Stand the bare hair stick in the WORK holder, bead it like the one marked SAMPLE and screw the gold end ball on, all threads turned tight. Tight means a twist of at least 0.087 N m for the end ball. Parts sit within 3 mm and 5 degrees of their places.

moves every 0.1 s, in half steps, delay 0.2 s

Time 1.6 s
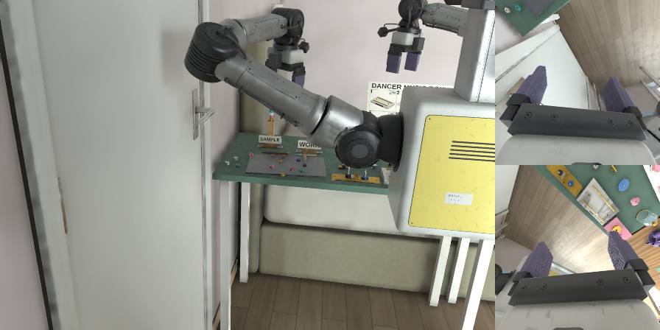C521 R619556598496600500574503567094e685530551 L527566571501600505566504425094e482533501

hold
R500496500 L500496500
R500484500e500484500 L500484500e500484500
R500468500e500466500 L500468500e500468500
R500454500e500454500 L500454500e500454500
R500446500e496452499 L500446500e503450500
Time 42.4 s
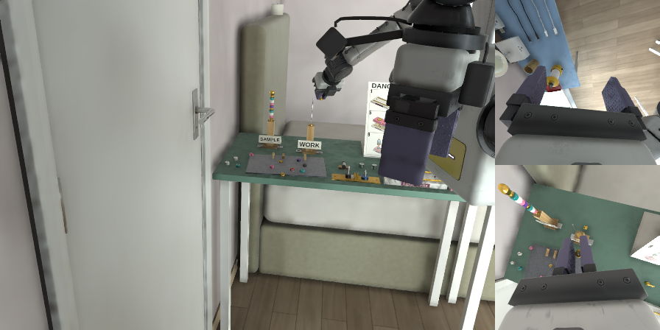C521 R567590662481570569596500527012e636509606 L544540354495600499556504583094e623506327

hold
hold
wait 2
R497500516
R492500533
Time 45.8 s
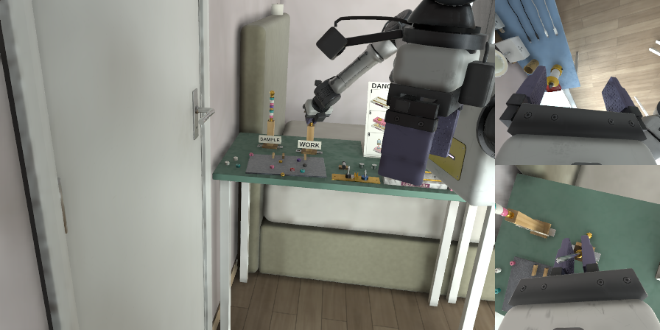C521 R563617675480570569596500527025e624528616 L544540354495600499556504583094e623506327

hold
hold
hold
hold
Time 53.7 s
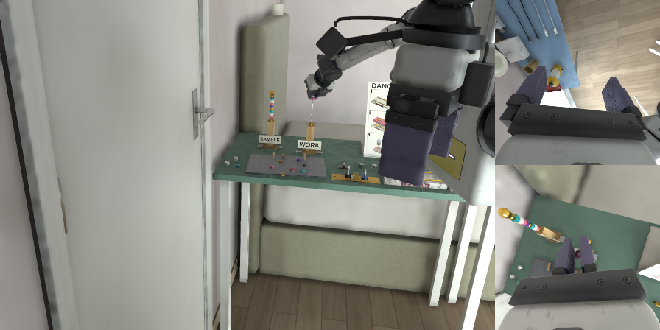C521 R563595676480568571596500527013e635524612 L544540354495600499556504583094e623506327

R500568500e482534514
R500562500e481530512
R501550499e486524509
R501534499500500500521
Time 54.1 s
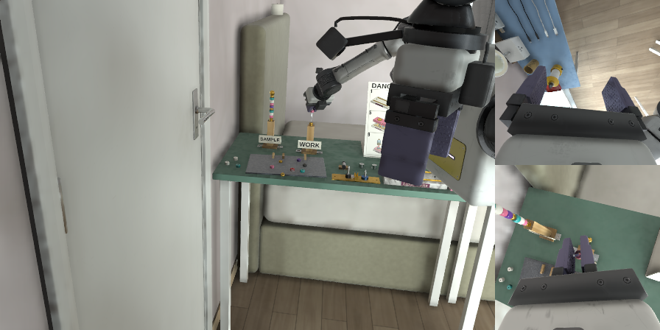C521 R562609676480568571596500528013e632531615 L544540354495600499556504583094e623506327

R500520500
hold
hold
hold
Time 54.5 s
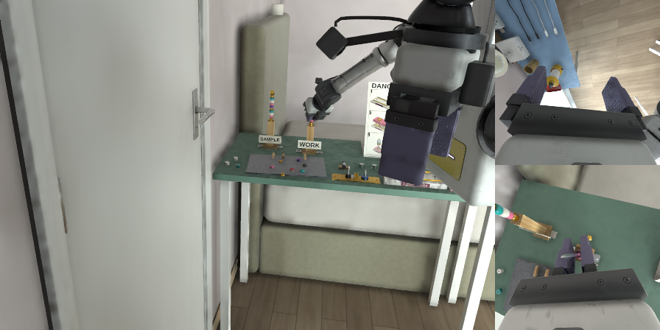C521 R562615675480568571596500528022e630533616 L544540354495600499556504583094e623506327

hold
hold
hold
R507498477500498500500
R511494448500494500500
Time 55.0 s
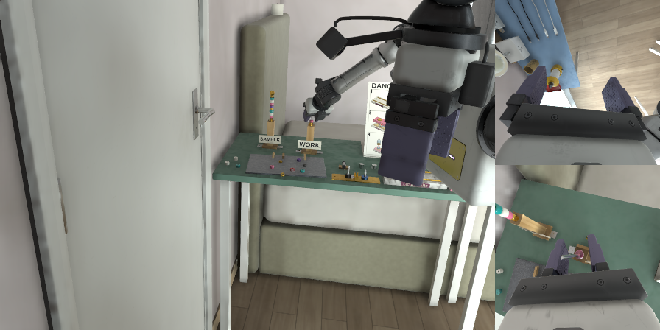C521 R562615675480568571596500528034e630533616 L544540354495600499556504583094e623506327

R506494417500490500500e536490487
R487498403500484500500e528496490
R450508415500480500500e493512505
R414518440500480500500e453526520
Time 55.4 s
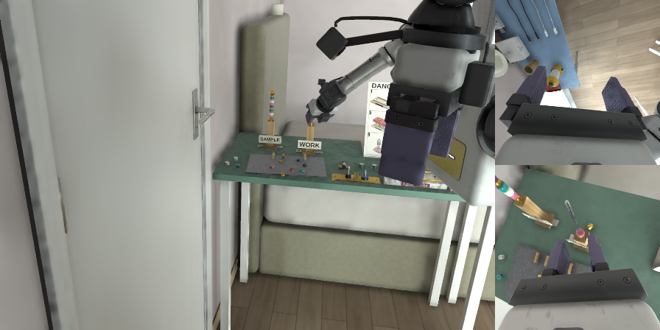C521 R563614661475568569594500534034e636531613 L544540354495600499556504583094e623506327

R389524466500482500500e428534527
R384526483500482500500e418540526
R383526490500482500500e416544522
R383526493500482500500
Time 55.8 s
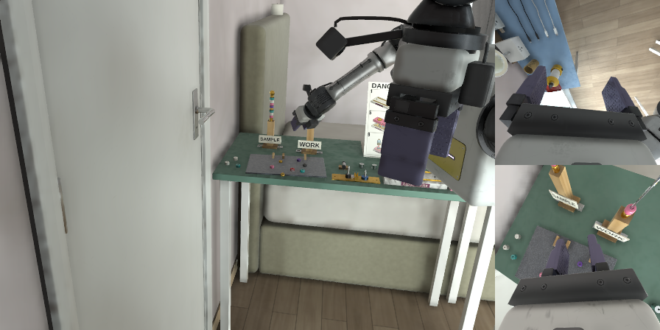C521 R543619652466568565588500547034e624538618 L544540354495600499556504583094e623506327

R382528491500482500500
R383526490500484500500
R383526490500484500500
R386528490500484500500
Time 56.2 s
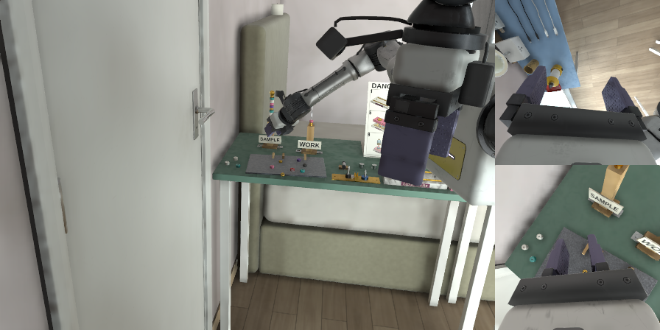C521 R518624650458568560582500557034e605546620 L544540354495600499556504583094e623506327

R395530492500484500500
R405536493500484500500
R427538494500488500500
R450542496500490500500
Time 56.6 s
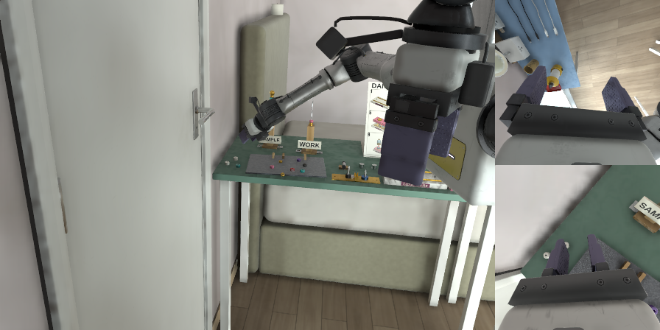C521 R496630648451568555575500566034e587555619 L544540354495600499556504583094e623506327

R474542499
R489538501500496500500
R497524500
R500510500501498501500
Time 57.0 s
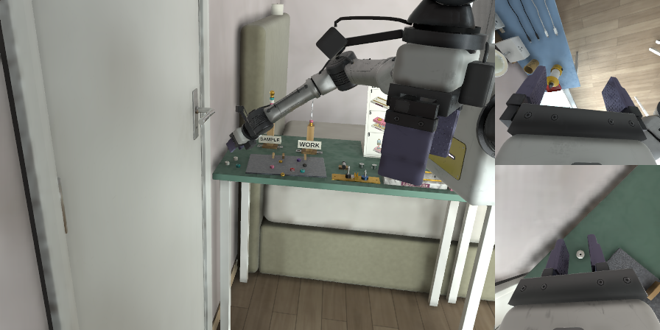C521 R489639648449568552572500570034e579561616 L544540354495600499556504583094e623506327

hold
hold
hold
hold
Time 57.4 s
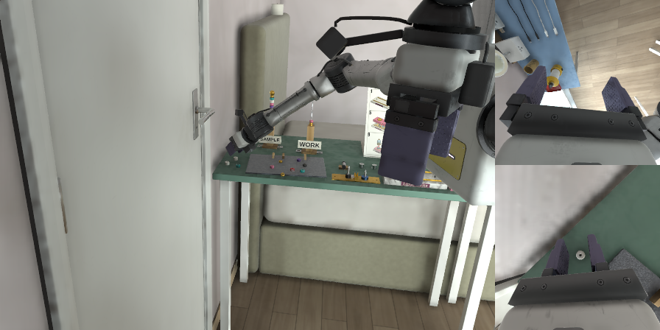C521 R489640648448567552571500571034e579561616 L544540354495600499556504583094e623506327

R501512499
R501524499
R501528499
R503522500
R500512500
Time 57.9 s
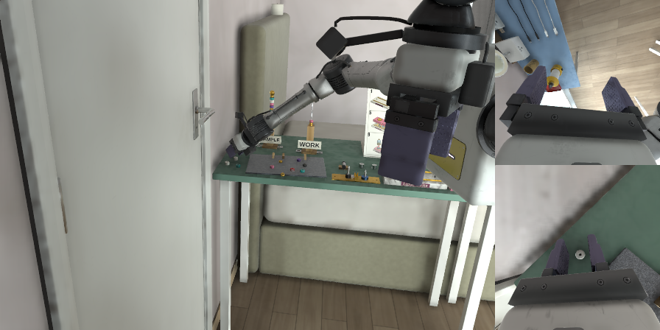C521 R489645647448567552571500571034e577563615 L544540354495600499556504583094e623506327

hold
R500500500
R501500501500500500466
hold
hold
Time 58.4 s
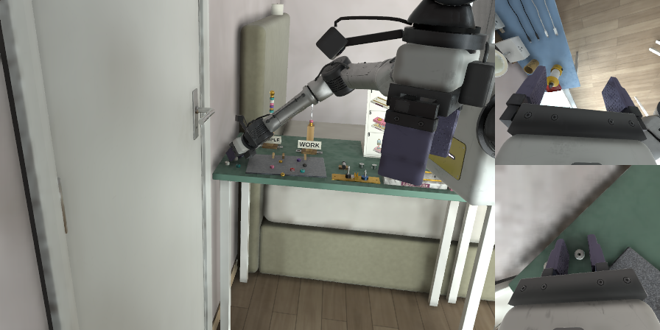C521 R489645647448567552571500571034e577564615 L544540354495600499556504583094e623506327

hold
hold
hold
hold
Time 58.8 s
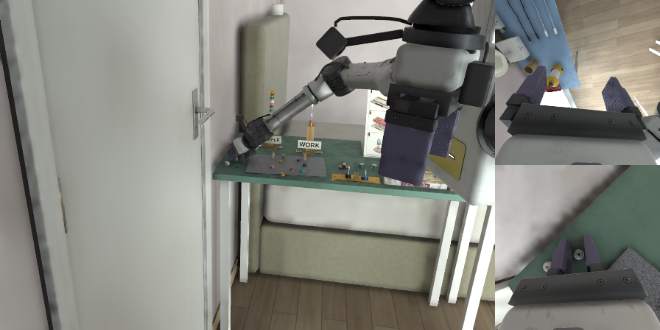C521 R489646647448567552571500571016e577564615 L544540354495600499556504583094e623506327

hold
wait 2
R504480501500502500500
R512456505500504500500
R533432514500508500500
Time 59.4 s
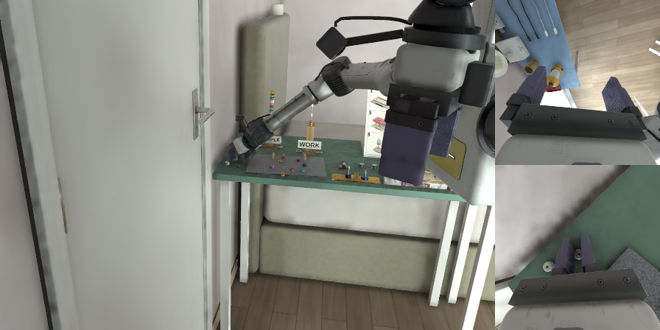C521 R489645647448567552571500570015e577563615 L544540354495600499556504583094e623506327

R552422522500512500500
R571424528499516499500
R580430531499518499500
R584434532500518500500e580456512
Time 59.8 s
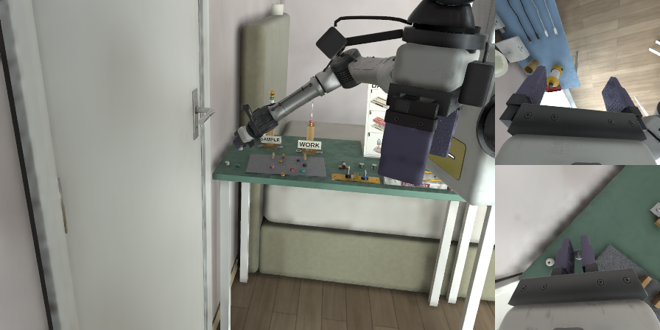C521 R497631651452567556576500565015e589554619 L544540354495600499556504583094e623506327

R586436533500518500500e583462506
R586438533500518500500e582464501
R583436533500518500500e581466497
R586436533500516500500
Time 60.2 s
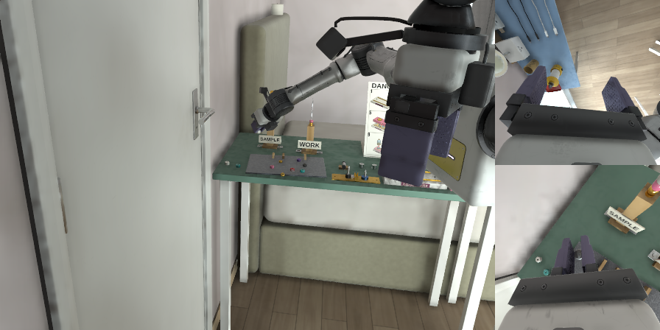C521 R514618657459568561583500555015e606546620 L544540354495600499556504583094e623506327

R586436533500516500500
R586436533500518500500
R583436533500518500500
R584440532500518500500e563470481
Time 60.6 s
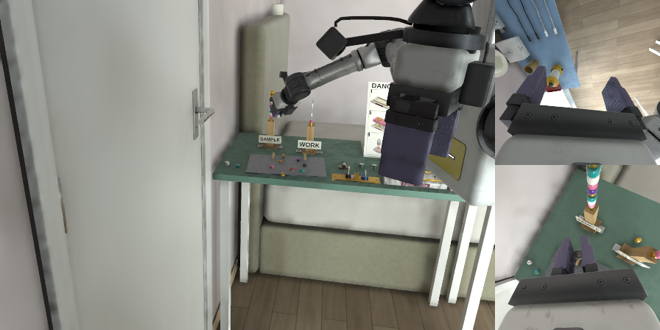C521 R532604664467568566589500545015e622538618 L544540354495600499556504583094e623506327

R583446530500516500500e562472478
R571460525500512500500e553480480
R557474524500510500500
R545486519500508500500
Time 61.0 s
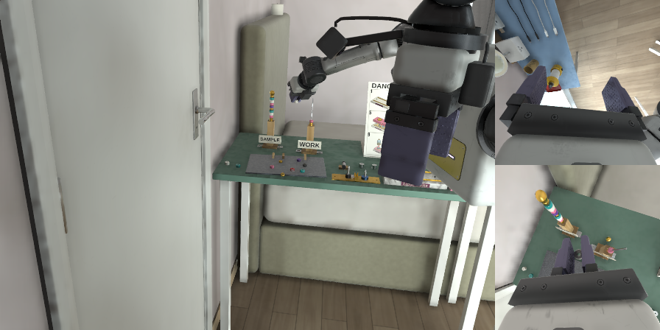C521 R549592670475568569594500534015e635532614 L544540354495600499556504583094e623506327

R542492516500506500500
R538498515500504500500
R532502512500504500500
R520504507
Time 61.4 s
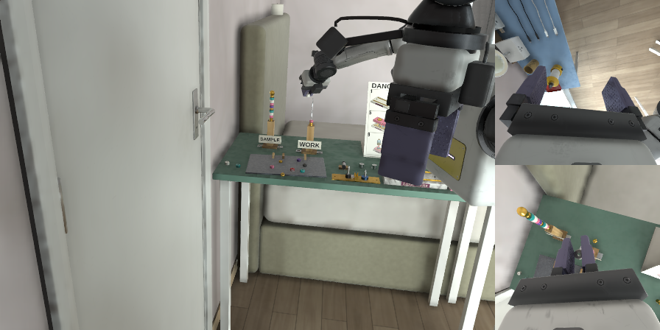C521 R559589674479568570596500529015e640529611 L544540354495600499556504583094e623506327

hold
hold
hold
R499502501
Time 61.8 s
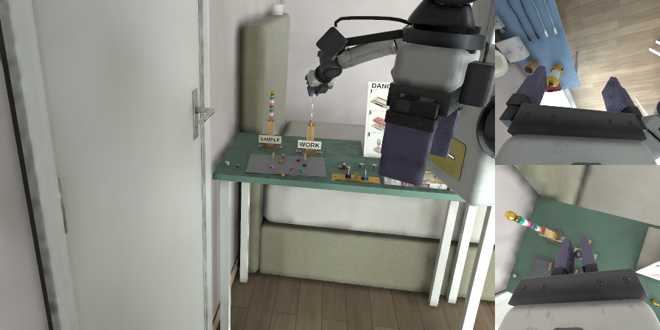C521 R563590675479568571596500528015e641529611 L544540354495600499556504583094e623506327

R499504501
R499506501
R500508500
R500510500
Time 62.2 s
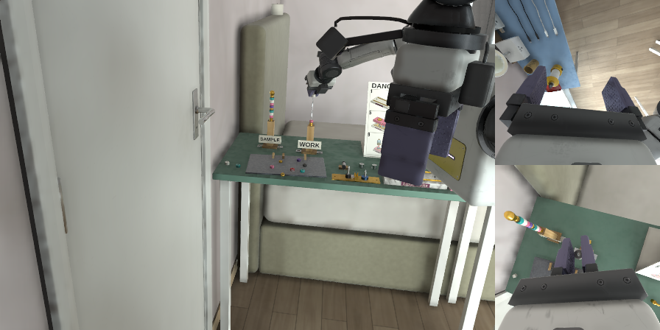C521 R562591676480568571596500528015e641529611 L544540354495600499556504583094e623506327

R499512499e500510503
R499524499e499516504
R501538499
R500552500
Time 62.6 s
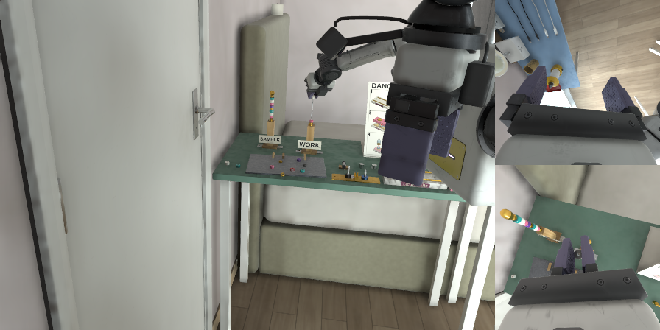C521 R562595675479568571596500528015e641531612 L544540354495600499556504583094e623506327

R500558500
R500560500
R500556500e486526509
R500544500
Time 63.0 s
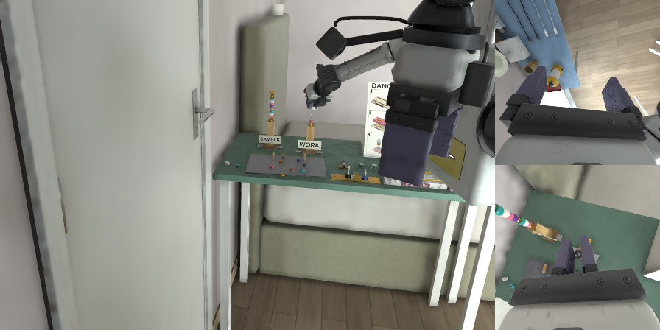C521 R562605675479568571596500528015e638535614 L544540354495600499556504583094e623506327

R501530499500500500519
R500516500
hold
hold
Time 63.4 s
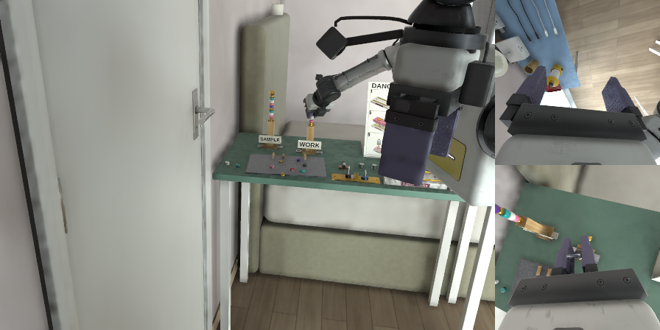C521 R562612675479568571596500528015e636538615 L544540354495600499556504583094e623506327

R501500501
hold
hold
hold
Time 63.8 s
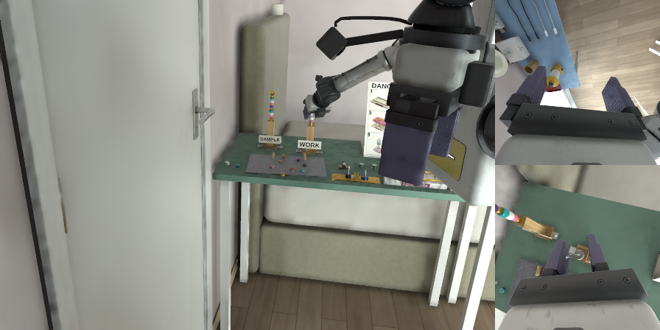C521 R562612676479568571596500528034e636538615 L544540354495600499556504583094e623506327

R504498477499496499500
R508498451499490499500
R507504423497482497500e537492485
R499512405497474497500e535496485
R487522395496468496500e526498489
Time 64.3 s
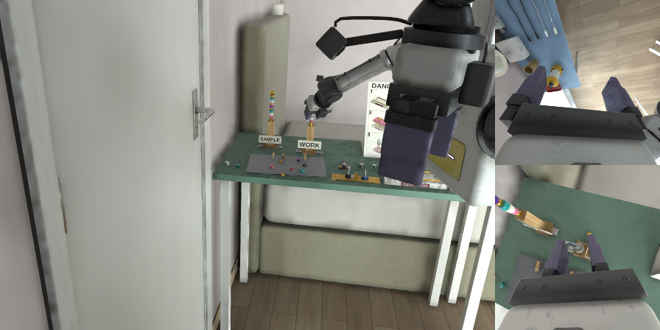C521 R564612667475569568594500534034e640536613 L544540354495600499556504583094e623506327

R477530394496466496500e512502495
R466536397493466496500e493508505
R457540401493464496500e479512511
R456542402493464496500e472520513
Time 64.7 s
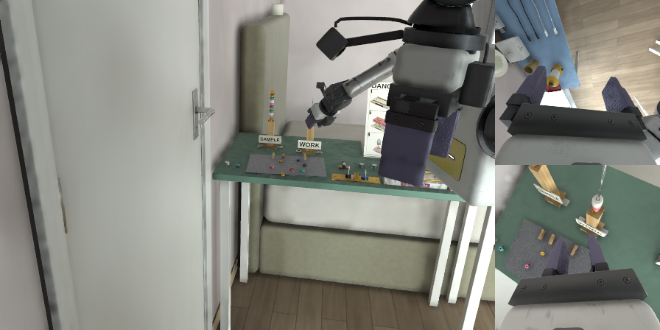C521 R560618645463572559584499555034e643537612 L544540354495600499556504583094e623506327

R459544405496464496500
R465546416496466496500
R470546431494470498500
R479546449494478498500
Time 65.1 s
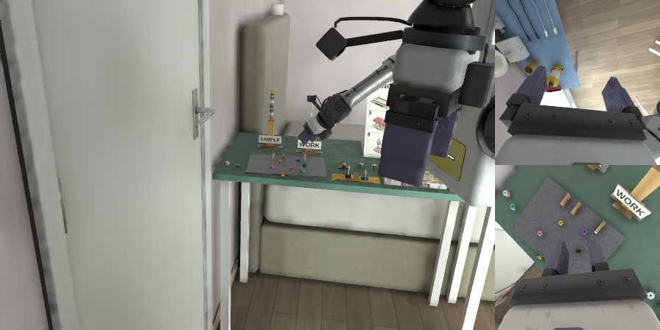C521 R551627626451575545567499574034e636541615 L544540354495600499556504583094e623506327

R485544463497484497500
R492542479499488499500e479524508
R495536490499490499500
R500522497
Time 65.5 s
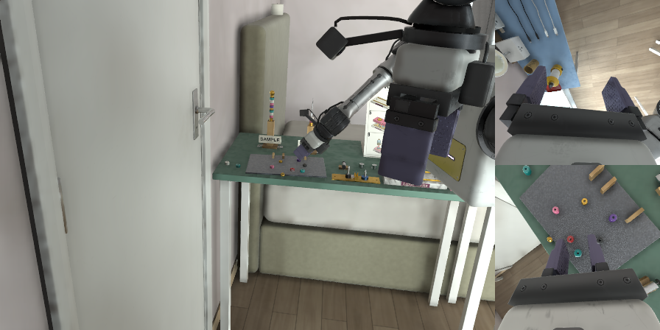C521 R548635618447576537557500582034e630545617 L544540354495600499556504583094e623506327

hold
R500502500
hold
hold
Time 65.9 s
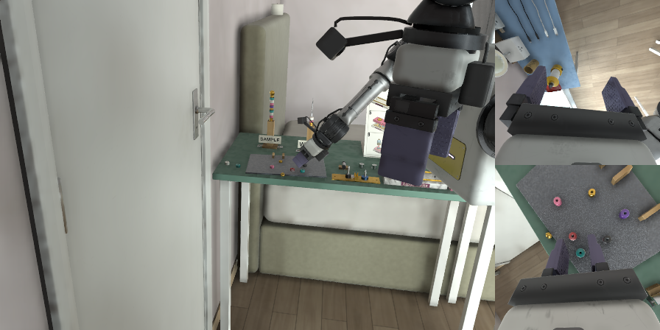C521 R547639617446577535555500584034e628547618 L544540354495600499556504583094e623506327

hold
R500512500
R503524500
R501526499
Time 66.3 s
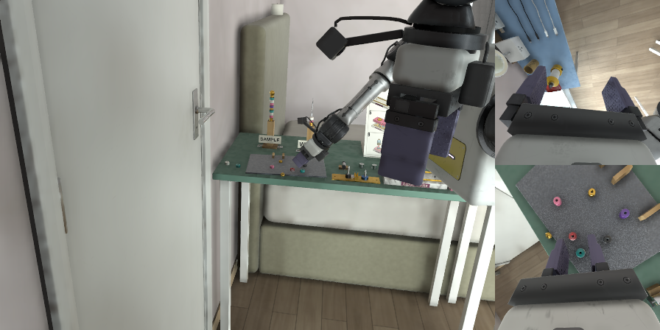C521 R547640617447577535555500584034e628547618 L544540354495600499556504583094e623506327

R501520499
R500512500
hold
hold
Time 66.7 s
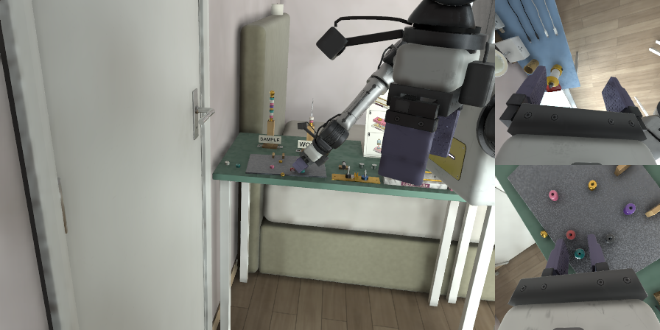C521 R548644617446577535555500584034e625549618 L544540354495600499556504583094e623506327

R500500500500500500466
hold
hold
hold
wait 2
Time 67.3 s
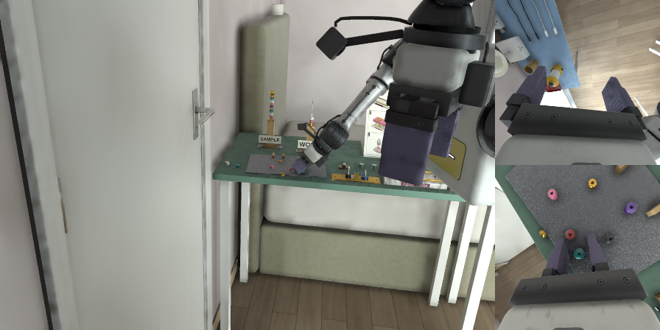C521 R548644617447577535555500584025e625549618 L544540354495600499556504583094e623506327

hold
hold
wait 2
R500476506500504500500
R504450514500508500500
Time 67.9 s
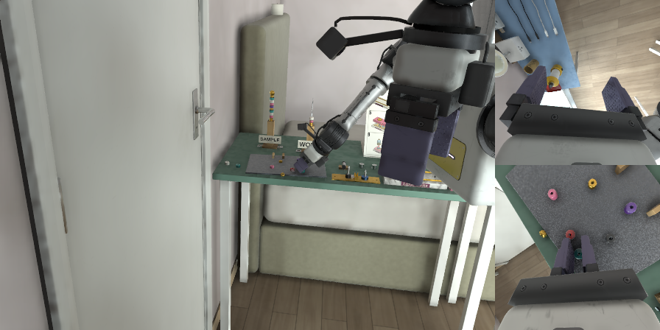C521 R548644617447577535555500584016e625549618 L544540354495600499556504583094e623506327

R511426536500516500500
R515414556500522500500
R517410574500528500500
R519414581500530500500e536450481
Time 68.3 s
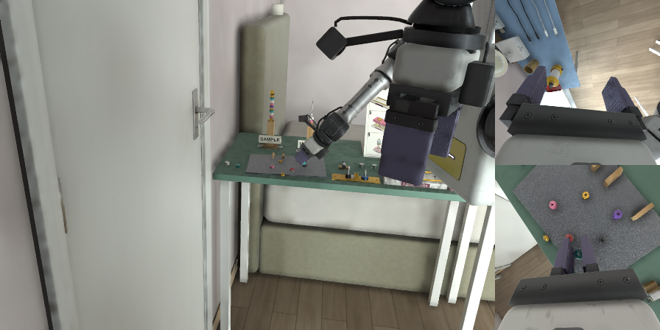C521 R549633622450577539562500579016e632541616 L544540354495600499556504583094e623506327

R521418585501532501500e530456481
R522418587501532501500e523456483
R521418585500532500500e516456485
R521418585500532500500e509460487
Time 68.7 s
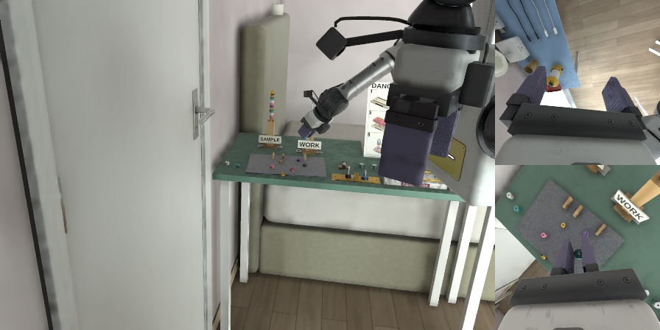C521 R553615638459577549577500564016e638531612 L544540354495600499556504583094e623506327

R524422585500532500500e505466488
R524424585501530499500e499470492
R520440577501526499500e496480496
R517456566501522501500
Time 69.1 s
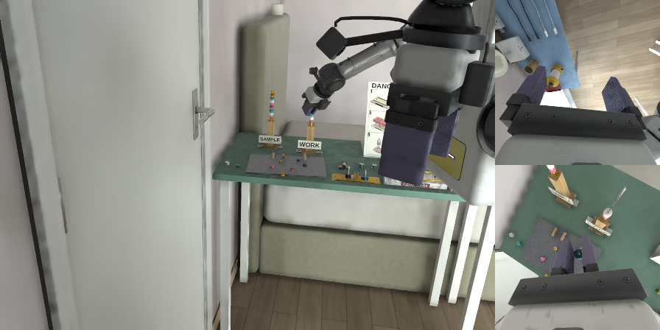C521 R558599656471577557590500545016e640523610 L544540354495600499556504583094e623506327

R515474553501516501500
R511484547500512500500
R510496541500508500500
R509502535500506500500
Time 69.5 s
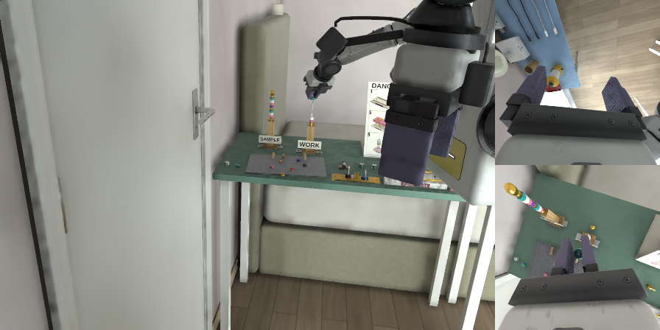C521 R561590669480577561595500531016e638521610 L544540354495600499556504583094e623506327

R506504521
R502502510
hold
hold
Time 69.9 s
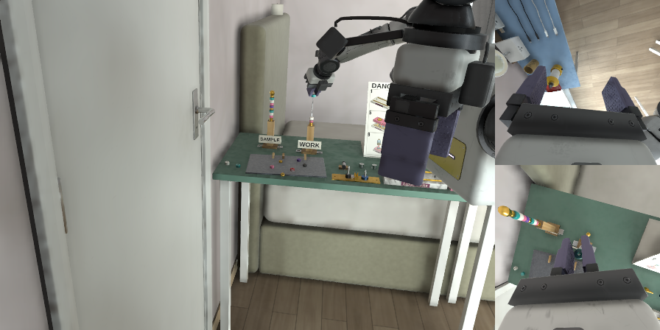C521 R562590675482577561596500528016e636522611 L544540354495600499556504583094e623506327

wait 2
R499502499
R499506499
R500508500
R500510500
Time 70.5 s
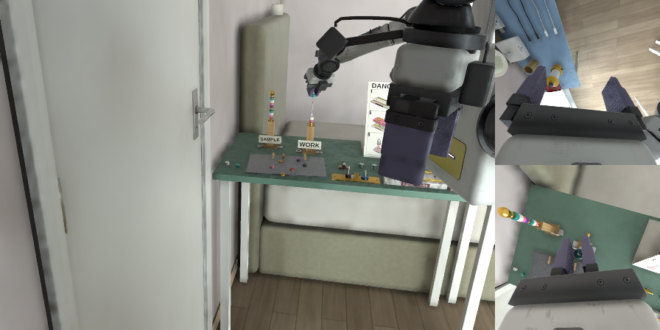C521 R562591675482577561596500528016e636522611 L544540354495600499556504583094e623506327

R500514500
R500530500e493518507
R500546500e491526510
R500562500
